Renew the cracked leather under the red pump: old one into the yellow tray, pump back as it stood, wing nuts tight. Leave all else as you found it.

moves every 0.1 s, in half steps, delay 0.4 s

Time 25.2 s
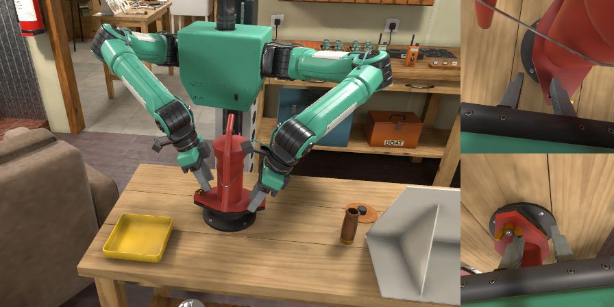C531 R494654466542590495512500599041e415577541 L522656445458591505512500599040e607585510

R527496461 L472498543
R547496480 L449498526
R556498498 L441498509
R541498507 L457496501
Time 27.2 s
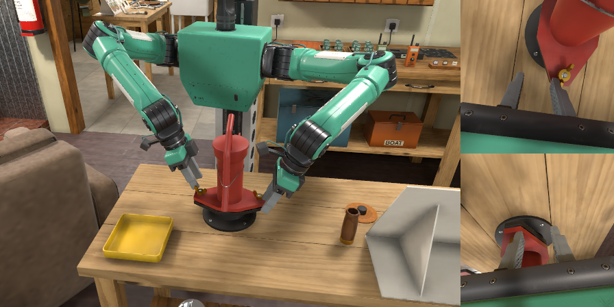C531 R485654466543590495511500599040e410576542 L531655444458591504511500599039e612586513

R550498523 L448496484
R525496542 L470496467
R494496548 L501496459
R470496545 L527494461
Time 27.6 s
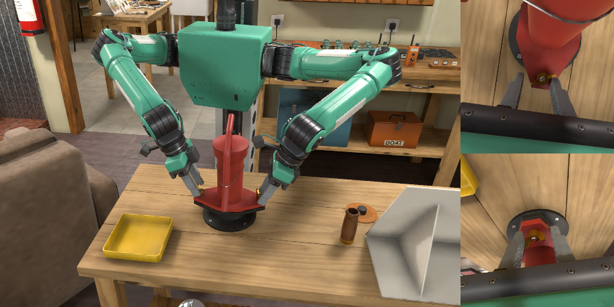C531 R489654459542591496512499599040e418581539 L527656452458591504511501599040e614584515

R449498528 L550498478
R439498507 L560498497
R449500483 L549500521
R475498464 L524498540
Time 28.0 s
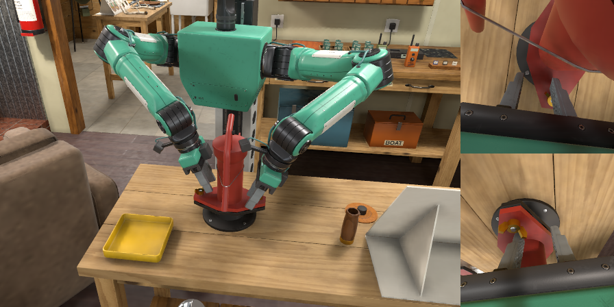C531 R495654465542590495512500599041e418577540 L521655446458591505511500599040e606584510

R503498458 L496498548
R525498460 L472498543
R546496479 L453498527
R552496497 L446496511e464490480
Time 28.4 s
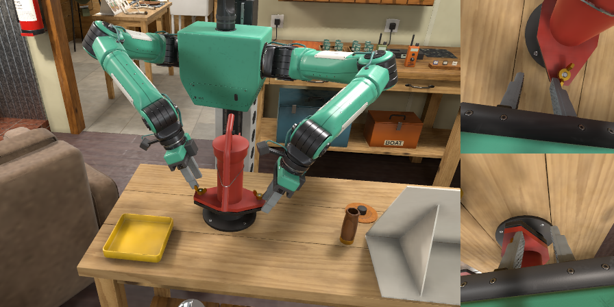C531 R485654467542591495511500599040e410576542 L531655443458591504511500599040e612586513

R538494496 L459494509e469490483
R517492489498500500488 L480492516500500500488
R504492491 L495492515
R501494496 L500492510
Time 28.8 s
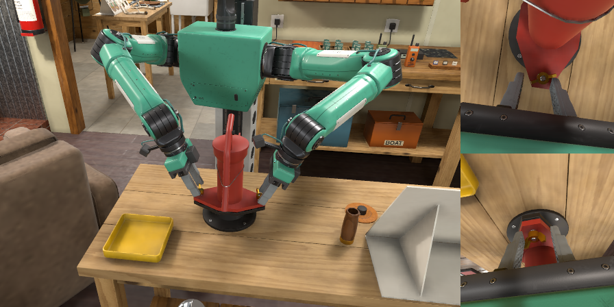C531 R487654459542591496512499599040e417581539 L529655451458591504511501599040e614584515

hold
hold
R500498502
R500498502500500500472 L497498503500500500472
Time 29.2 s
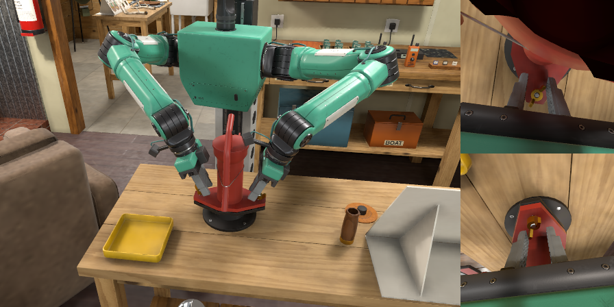C531 R494653457542591495512500599028e422581538 L522654454458591504511500599028e612582514

hold
hold
hold
R497498503500492500500 L500498500500492500500
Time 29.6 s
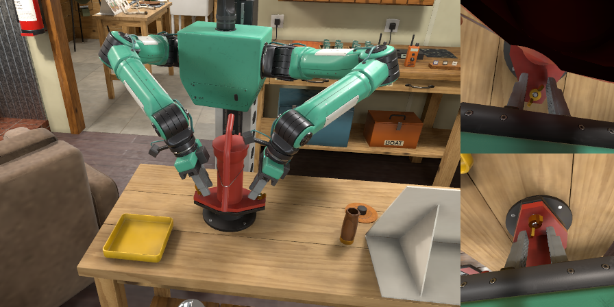C531 R494652457542591495512500599028e423582537 L522654454458591504511500599028e612582514

R499498506500476500500 L500498498500476500500
R498498508500464500500 L501496496500464500500
R498496508500460500500 L501496494500460500500
R498496508498458500500 L501496494500460500500
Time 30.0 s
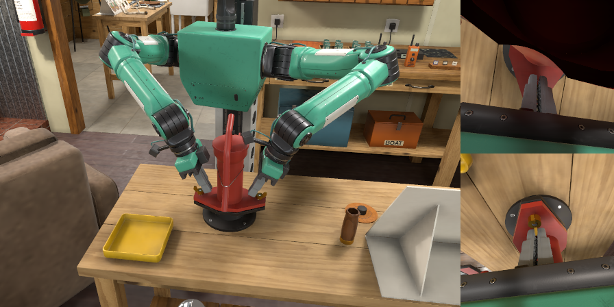C531 R494652457542591495511500599003e423582537 L522654454458591504511500599003e612582514

R498496508498458500500 L501498496498460500500
R496496507498460500500 L501496496498460500500
R496494507500464500500 L501496496500462500500
R497492505498468500500 L503494497500468500500
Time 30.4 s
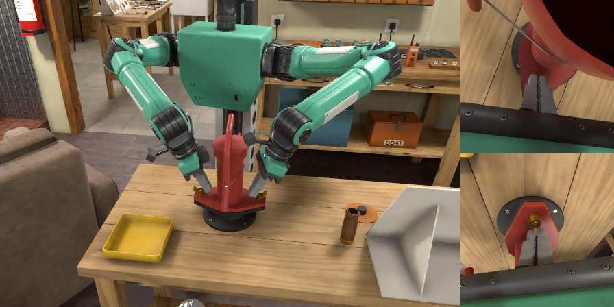C531 R494652458542591506487499599003e426586536 L522654453458590494486500599003e613580516

R497492503498472500500 L500494498500472498500e477456503
R497486503498484500500 L502486502e474448507
R498476500498502500500 L499476504500502500500e485470505
R500470498498518500500 L499472506500520500500e502504500
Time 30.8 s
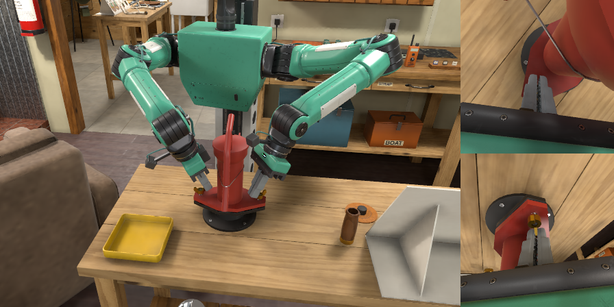C531 R493652459539591518460499592003e431591534 L523654451461590482459500591003e614576517

R501470496498530500500 L498472508500532500500
R500478498498528500500 L496480507500528500500
R498488502500516500500 L497488505500516500500
hold
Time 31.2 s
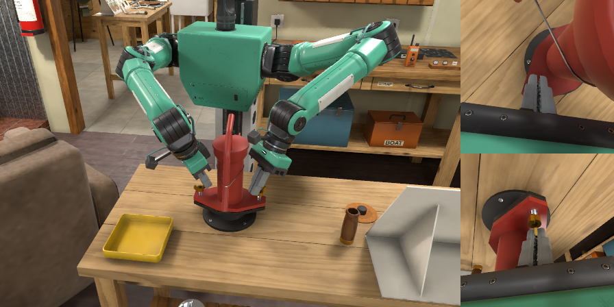C531 R493650460538591520454499589003e435591534 L523651451462590480454500589003e611568519

R499498504
hold
R493498503498504500500 L505498503500502500500
R479498504498510500500 L516498501500510500500e517530498
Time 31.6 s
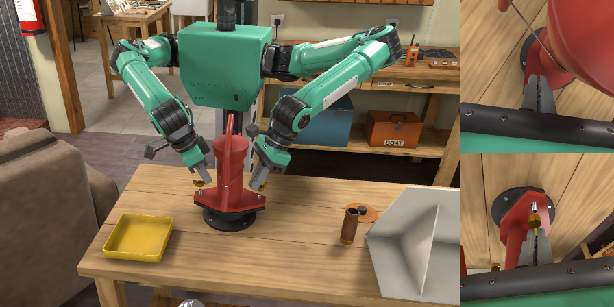C531 R493646459540591513469500595003e430587535 L523647452460591486468500595003e612570519

R464500504500520500500 L532500503500520500500e527542500
R452502504500526500500 L545502502500526500500e530540505
R448512505500530500500 L549512501500528500500
R448528505500530500500 L549528501500530498500
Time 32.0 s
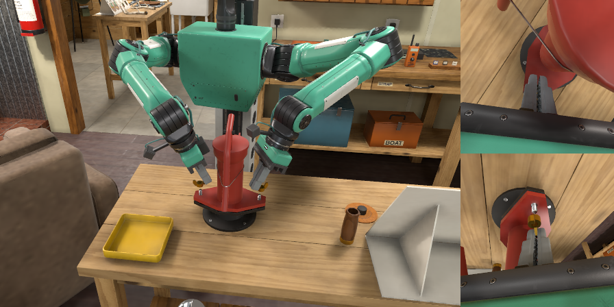C531 R493646459540591512471500596003e429587535 L524648452459591487470500595003e613571519

R458552505500522500500 L539548500500524500500
R477572503500512500500e484530497 L522570501500514500500e506552491
R493574503e500538492 L510576502e501552488
R500562502e508536492 L502564502
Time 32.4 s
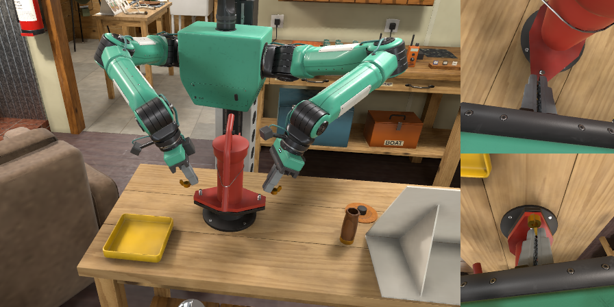C531 R483648459542591505489500599003e419583538 L533650452458591495488500599003e619578520

R499544504 L499544504
R497528503 L497530503
R497516503498500500521 L497516503498500500521
hold
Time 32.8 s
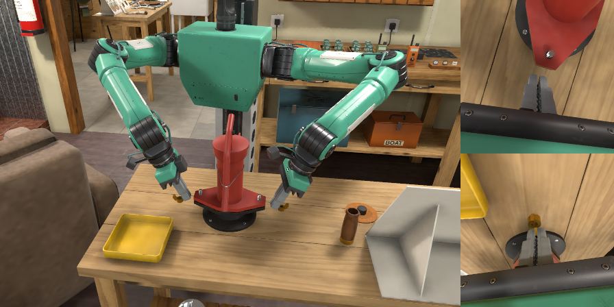C531 R479662459542591501497500600003e413587538 L537664452458591499497500600003e622588519

R500500502 L500498502500500500500
hold
hold
hold
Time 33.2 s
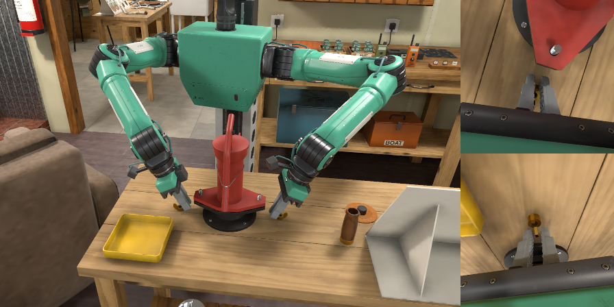C531 R479668459542591501497500600014e413591538 L537670452458591498497500600009e621591518

hold
hold
R498496502
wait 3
R499482504500500500503 L500482502500500500503
R499462504498498500511 L500462502500500500519
R495436503492490498500 L503436505500502500500
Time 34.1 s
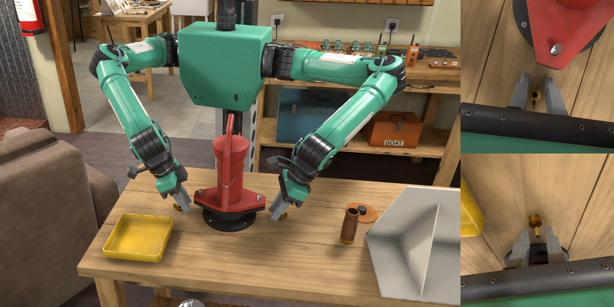C531 R479668459542591501497500600024e413591538 L537670452458591499497500600024e621591518

R491420502483476494513 L509420506500506500528
R485412501467454491500 L516414503500510500500
R485418501452436485512 L520418502500512500533
R490428498440426483500 L522422501500512498500
R498440498435424479509 L522426503500512498518
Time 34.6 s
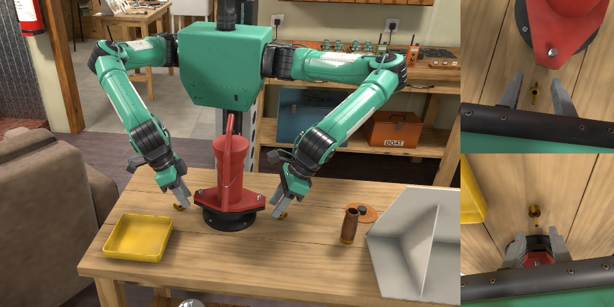C531 R479662459543590500494503600035e412588539 L538663452458591499497500600043e622589519

R506450499435426479500 L518440502500510500500
R510456500437432478509 L514458503500508500500
R514462501435434479500 L505476503
R516466501431436479509 Le493492496
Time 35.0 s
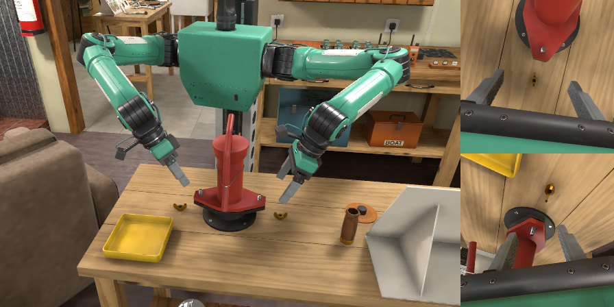C531 R476645458552585491457535583060e401585543 L542647452458591502505500600097e624585522

R518472502423438477500
R520476500419440476507
R522486501415446475500
R524492501413454475506
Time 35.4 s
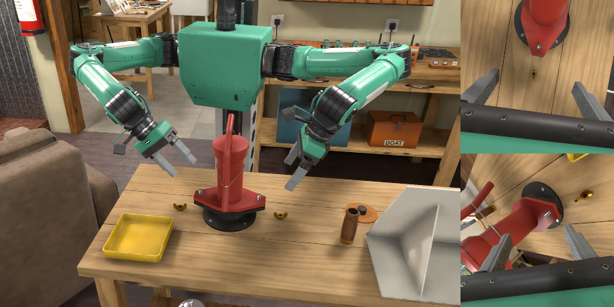C531 R478635458569571485435570530078e392594546 L545637452458591504511500599110e625583524

R524500501418462474500 L500498502
R526502502420466474505
R531508501420470474500
R536510502420474472504
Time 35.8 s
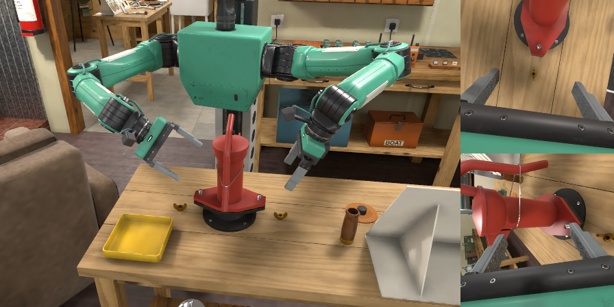C531 R481631457584552484445577468094e389612547 L545637452458591505511500599110e625582524

R541512501430482474500
R543514499441488479500
R537510500456494484500
R526508502472496490500
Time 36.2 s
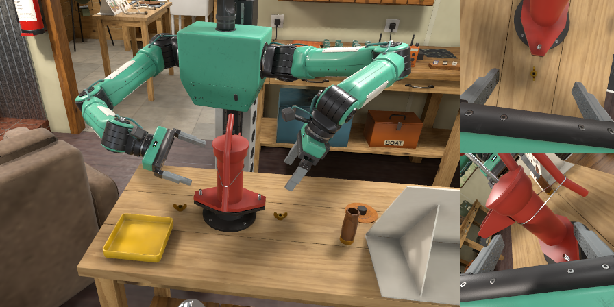C531 R486631457595527484472549418105e394632548 L545637452458591505511500599110e625582524

R512502503485500495500
R503500503495500497500
R500498502
hold
